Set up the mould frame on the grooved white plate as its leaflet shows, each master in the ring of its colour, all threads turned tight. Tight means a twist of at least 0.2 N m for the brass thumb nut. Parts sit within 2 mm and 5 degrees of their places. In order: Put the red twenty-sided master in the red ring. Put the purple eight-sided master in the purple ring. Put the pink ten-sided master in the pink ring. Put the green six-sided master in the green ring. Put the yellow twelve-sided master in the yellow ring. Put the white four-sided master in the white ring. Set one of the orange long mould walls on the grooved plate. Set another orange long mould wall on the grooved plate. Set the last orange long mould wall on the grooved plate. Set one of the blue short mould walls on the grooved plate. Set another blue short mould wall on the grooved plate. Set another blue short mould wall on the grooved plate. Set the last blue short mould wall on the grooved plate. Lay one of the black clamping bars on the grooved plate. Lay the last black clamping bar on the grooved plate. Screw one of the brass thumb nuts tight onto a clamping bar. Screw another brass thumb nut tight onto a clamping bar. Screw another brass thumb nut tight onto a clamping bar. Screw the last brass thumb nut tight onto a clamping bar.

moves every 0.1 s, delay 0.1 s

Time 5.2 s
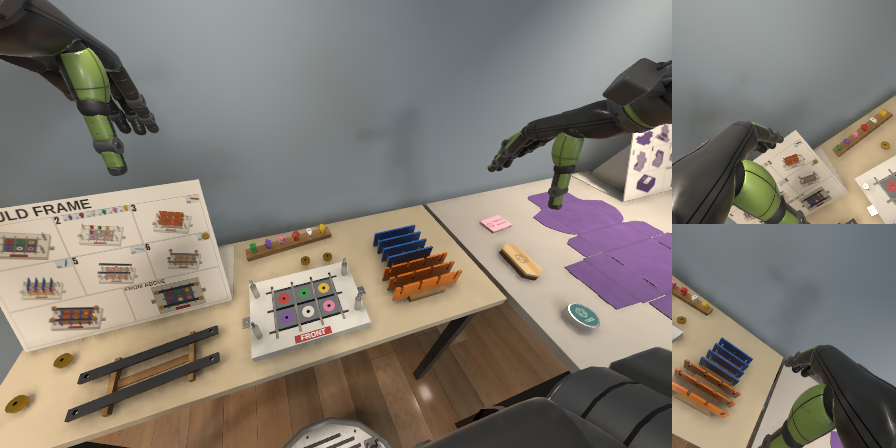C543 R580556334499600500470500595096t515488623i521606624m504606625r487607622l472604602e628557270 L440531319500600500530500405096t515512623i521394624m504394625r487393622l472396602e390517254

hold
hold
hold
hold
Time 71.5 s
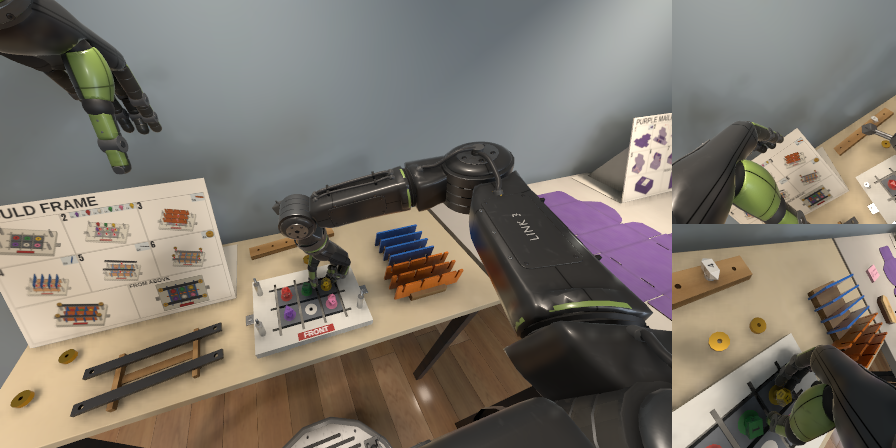C543 R494625333482594472577531556032t514523625i523570625m506570625r490541562l478540556e556550328 L441531320500600500530500405096t515512623i521394624m504394625r487393622l472396602e392517256

R505481504501500500500t501501500m500511501r500500502
R504472506502496501500r500500502
R502470507503492502500l500500501
R502478510506487503500m500507500
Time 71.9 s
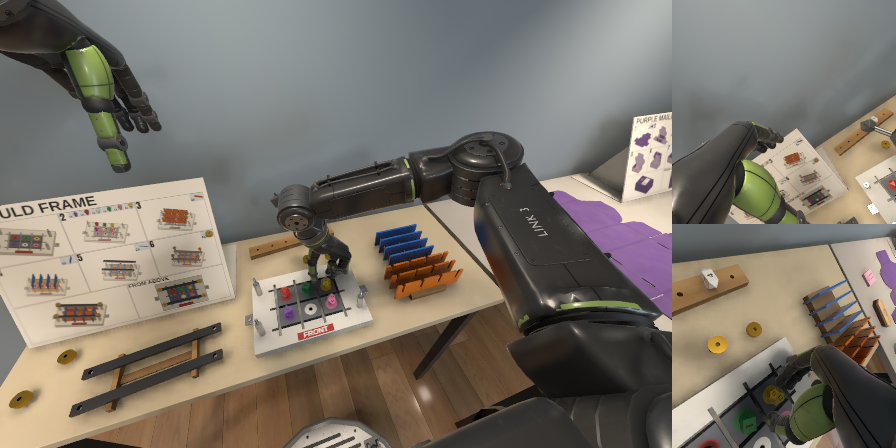C543 R494618334482594472575531559033t515524625i523570625m506574626r490541565l479539559e557546327 L441531320500600500530500405096t515512623i521394624m504394625r487393622l472396602e392517256

R498491509506483505500m500494500r500499501
R497497509506483504500m500490500
R497498508507483504500m500490500
R498499508507483504500
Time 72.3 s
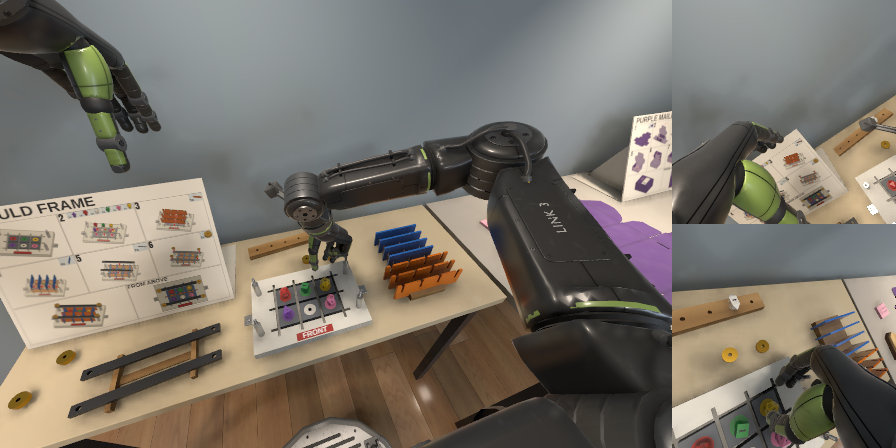C543 R493613338483596477558529576033t515524625i523570625m506575626r490540566l478539560e561542326 L440531319500600500530500405096t515512623i521394624m504394625r487393622l472396602e392517256

R498498509506483503500e511496498
R498498509506483503500
R498498509507482503500
R498499508507482503500
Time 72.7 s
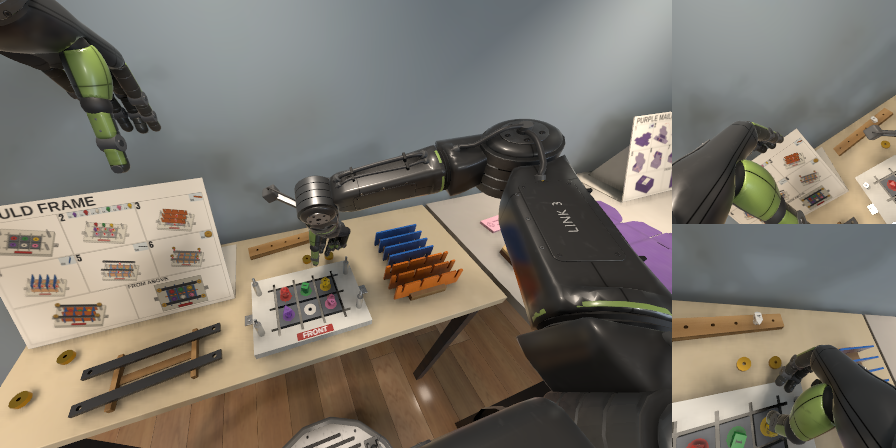C543 R492612343484597482534523591030t515524625i523570625m506570626r490540566l478539560e566542325 L440531319500600500530500405096t515512623i521394624m504394625r487393622l472396602e392517256

R498499508506483503500
R498499508506483502500
R497499509507483502500
R497499509507483502500
